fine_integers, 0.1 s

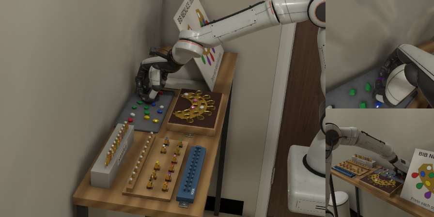R 705 -60 854, 27 19 -94, 58 -81 0, 1, tips 24 49 155, 26 80 157, 9 62 97, -14 58 87, -30 57 78. Base. Camera 338 1573 1685, 16 -87 -46, -98 -19 4
70509,-5980,85447,-28546,-9173,-4911,108,2442,4852,15514,2571,8021,15713,935,6159,9727,-1383,5764,8663,-3043,5706,7823,0,0,0

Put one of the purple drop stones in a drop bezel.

70492,-6006,85534,-28544,-9169,-4905,0,2448,5193,15340,2665,7682,15519,931,6258,9630,-1395,5768,8631,-3002,5707,7793,8,-9,-3
